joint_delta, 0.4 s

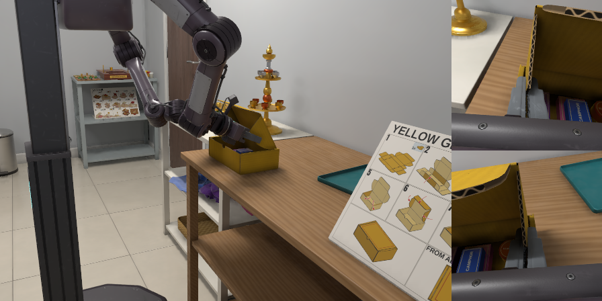R joints 45 30 -122 81 59 -50 73, 512 -134 112, 91 0 -41, -2 -100 -4, 2. L joints 29 17 -103 70 69 -44 54, 505 69 111, 93 8 -35, 9 -100 3, 2. Torso joints 926. Base. Camera -169 -1249 456, 44 85 -28, 89 -45 2

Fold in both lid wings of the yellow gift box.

R498498500496501501501522 L500499501498502499499498 B500500500
